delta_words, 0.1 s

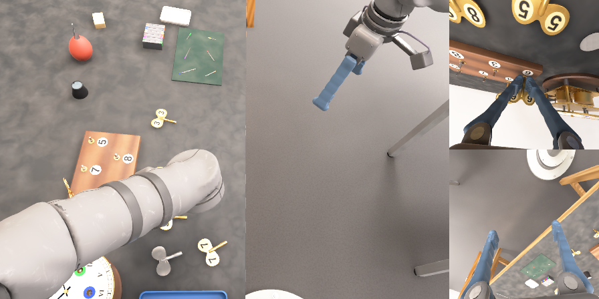R 307 512 447, 0 100 0, -67 0 -74, 124. L -151 662 193, -66 75 -2, 9 4 -100, 5. Camera 702, 11 87 47, 99 -13 0

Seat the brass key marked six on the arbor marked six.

R right 0 L left 1 down 5 near 3 tipnear 1 cw 3 close 5
